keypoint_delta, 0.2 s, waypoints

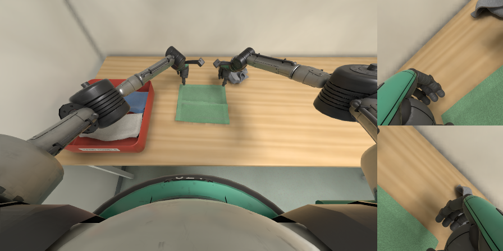R 191 497 576, 0 100 -1, -13 1 99, 45, tips 15 17 125, 21 77 126, 4 77 125, -12 77 121, -28 79 109. L -22 495 583, 0 100 0, -14 0 -99, 44, tips 15 -17 125, 21 -76 126, 4 -76 126, -13 -77 121, -28 -79 110. Base. Head 0 57. Camera 1355, 0 87 49, 100 0 0

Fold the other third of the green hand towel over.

R500500500500501506501500497t500500500i500500500m500500500r500500500l500500500 L500500499499501497500500506t500500500i500500500m500500500r500500500l500500500 B500500500
